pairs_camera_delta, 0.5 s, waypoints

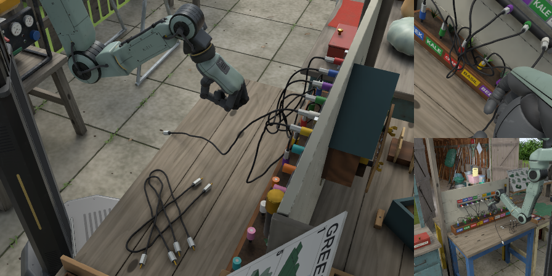R 38 -91 1228, -15 69 71, 93 35 -14, 18, tips 22 31 129, 23 82 130, 8 52 89, -14 48 79. Base. Camera 980, 0 -74 -68

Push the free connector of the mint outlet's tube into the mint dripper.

position x=-63 y=+12 z=+67 rotation rx=-3.7 ry=-28.9 rz=-27.4 grip=+1 thumb thumb_x=+0 thumb_y=+0 thumb_z=+0 index index_x=+0 index_y=+0 index_z=+0 middle middle_x=+0 middle_y=+0 middle_z=+0 ring ring_x=+0 ring_y=+0 ring_z=-1 | base forward=+0 left=+0 turn_left=+0.0
